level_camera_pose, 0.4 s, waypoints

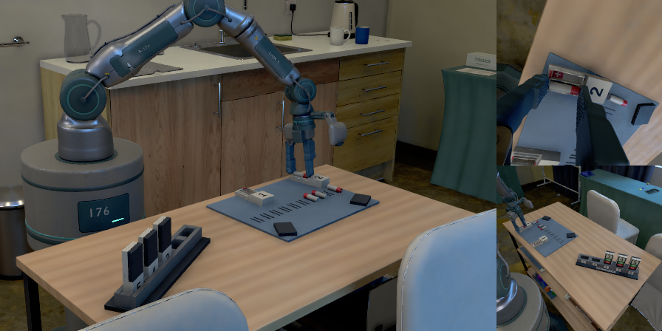R 198 654 1893, 14 99 -10, 80 -17 -58, 51. Base. Camera 697, 1 32 95, 100 -2 0
R549663723514599490580483442051 B500500500

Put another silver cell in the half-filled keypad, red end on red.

R552657715514598490580483442057
